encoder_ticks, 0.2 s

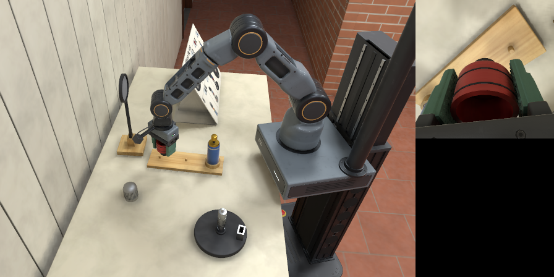R joints 9 39 99 0 41 -48, 531 -73 922, 1 0 -100, 64 -77 1, 54. Torso joints 556. Base. Camera 596 815 1753, -18 -73 -66, -98 21 4
2148,2496,3178,2048,2513,1499,54,556,0,0,2048

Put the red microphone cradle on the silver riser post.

2088,2438,3244,2048,2505,1474,44,556,0,0,2048
